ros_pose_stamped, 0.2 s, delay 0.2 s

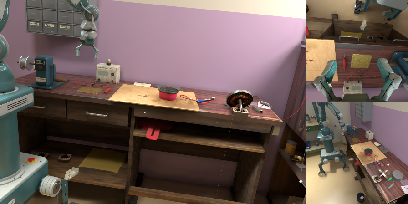R 293 -269 225, 5 7 -100, -25 97 6, 70. Base. Camera -860 -819 435, 94 18 -31, 21 -97 9
pose: {position: {x: 0.2925, y: -0.2691, z: 0.2245}, orientation: {x: -0.127, y: 0.991, z: 0.032, w: 0.029}}
gripper: {position: 0.0698}
base: {forward: 0.0000, left: 0.0000, turn_left: 0.000}

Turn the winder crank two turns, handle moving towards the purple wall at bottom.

pose: {position: {x: 0.3319, y: -0.2238, z: 0.2020}, orientation: {x: -0.264, y: 0.960, z: 0.069, w: 0.064}}
